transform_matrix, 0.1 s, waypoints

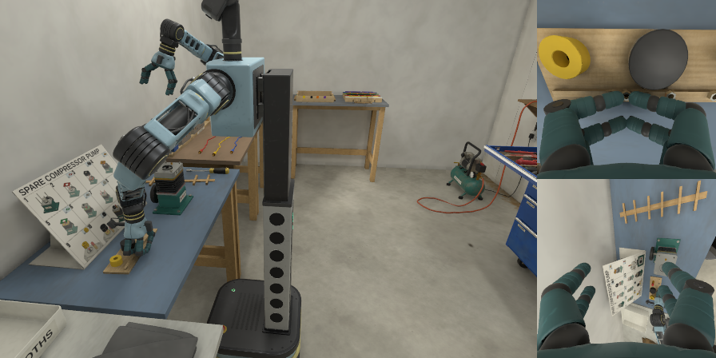R 403 -143 475, 37 11 -92, -93 1 -38, 93, tips 18 -55 131, 19 55 131, -19 55 131, -19 -55 131. L 317 316 7, 0 0 -100, 7 -100 0, 4, tips 19 10 108, 19 -11 108, -19 -7 109, -19 7 109. Base. Camera -204 1111 667, 11 -90 -42, -99 -12 0
right matrix: 0.029 -0.927 0.375 0.403 -0.994 0.013 0.108 -0.143 -0.105 -0.376 -0.921 0.475; gripper: 0.093; thumb: 0.018 -0.055 0.131; index: 0.019 0.055 0.131; middle: -0.019 0.055 0.131; ring: -0.019 -0.055 0.131
left matrix: 0.998 0.070 0.000 0.317 0.070 -0.998 -0.002 0.316 0.000 0.002 -1.000 0.007; gripper: 0.004; thumb: 0.019 0.010 0.108; index: 0.019 -0.011 0.108; middle: -0.019 -0.007 0.109; ring: -0.019 0.007 0.109
base: 0.000 0.000 0.000

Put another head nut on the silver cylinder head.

right matrix: 0.022 -0.928 0.371 0.403 -0.994 0.018 0.103 -0.144 -0.103 -0.371 -0.923 0.475; gripper: 0.094
left matrix: 0.998 0.070 -0.002 0.317 0.070 -0.998 -0.003 0.316 -0.002 0.002 -1.000 0.019; gripper: 0.000; thumb: 0.019 0.007 0.108; index: 0.019 -0.006 0.107; middle: -0.019 -0.005 0.107; ring: -0.019 0.005 0.106
